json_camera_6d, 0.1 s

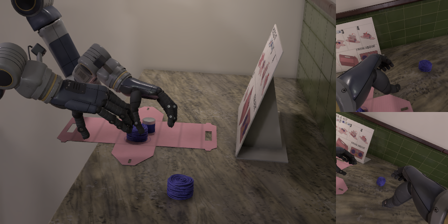R -127 31 1122, 32 75 58, 95 -26 -18, 81, tips 15 -1 125, 21 95 126, 4 95 126, -12 95 122, -27 96 107. L -31 32 1349, 24 95 -19, -97 25 5, 58, tips 15 -10 124, 21 -83 125, 4 -83 125, -13 -84 122, -27 -86 110. Base. Camera 1470, 4 -95 -32
{"right": {"position": [-0.127, 0.031, 1.122], "rotation": [-0.014, -0.604, 0.797, 0.947, -0.265, -0.184], "gripper": 0.081, "thumb": [0.015, -0.001, 0.125], "index": [0.021, 0.095, 0.126], "middle": [0.004, 0.095, 0.126], "ring": [-0.012, 0.095, 0.122], "little": [-0.027, 0.096, 0.107]}, "left": {"position": [-0.031, 0.032, 1.349], "rotation": [-0.095, -0.168, -0.981, -0.966, 0.254, 0.050], "gripper": 0.058, "thumb": [0.015, -0.010, 0.124], "index": [0.021, -0.083, 0.125], "middle": [0.004, -0.083, 0.125], "ring": [-0.013, -0.084, 0.122], "little": [-0.027, -0.086, 0.110]}, "base": [0.000, 0.000, 0.000]}

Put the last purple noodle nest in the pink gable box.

{"right": {"position": [-0.127, 0.031, 1.122], "rotation": [-0.014, -0.603, 0.797, 0.947, -0.265, -0.184], "gripper": 0.081, "thumb": [0.014, -0.002, 0.125], "index": [0.021, 0.095, 0.125], "middle": [0.004, 0.095, 0.126], "ring": [-0.012, 0.095, 0.122], "little": [-0.028, 0.096, 0.106]}, "left": {"position": [-0.010, 0.050, 1.304], "rotation": [-0.224, -0.193, -0.955, -0.961, 0.209, 0.183], "gripper": 0.059, "thumb": [0.015, -0.010, 0.124], "index": [0.021, -0.084, 0.125], "middle": [0.004, -0.083, 0.125], "ring": [-0.012, -0.083, 0.122], "little": [-0.027, -0.086, 0.110]}, "base": [0.000, 0.000, 0.000]}
